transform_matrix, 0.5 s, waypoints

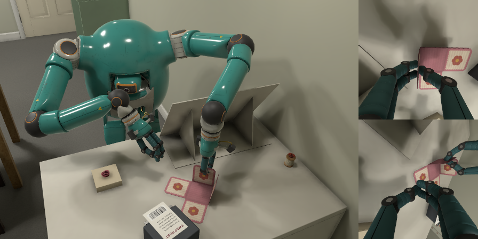R 516 52 89, 43 47 -77, 52 57 64, 0, tips 0 -3 144, 12 4 147, -12 5 146. L 592 205 70, 3 -3 -100, 85 -52 4, 0, tips 0 7 145, 12 -6 146, -12 -6 146. Base. Camera 1301 -62 854, -77 19 -61, 22 98 2
right matrix: -0.738 0.517 0.433 0.516 0.675 0.570 0.468 0.052 -0.005 0.638 -0.770 0.089; gripper: 0.000; thumb: 0.000 -0.003 0.144; index: 0.012 0.004 0.147; middle: -0.012 0.005 0.146
left matrix: 0.523 0.852 0.028 0.592 0.852 -0.523 -0.034 0.205 -0.014 0.042 -0.999 0.070; gripper: 0.000; thumb: 0.000 0.007 0.145; index: 0.012 -0.006 0.146; middle: -0.012 -0.006 0.146
base: 0.000 0.000 0.000

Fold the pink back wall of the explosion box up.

right matrix: -0.738 0.517 0.434 0.515 0.675 0.571 0.468 0.052 -0.006 0.638 -0.770 0.089; thumb: 0.000 -0.004 0.144; index: 0.012 0.003 0.146; middle: -0.012 0.003 0.145
left matrix: 0.695 0.718 0.038 0.597 0.719 -0.693 -0.047 0.212 -0.008 0.060 -0.998 0.066; gripper: 0.001; thumb: 0.000 -0.007 0.138; index: 0.012 0.004 0.141; middle: -0.012 0.006 0.141
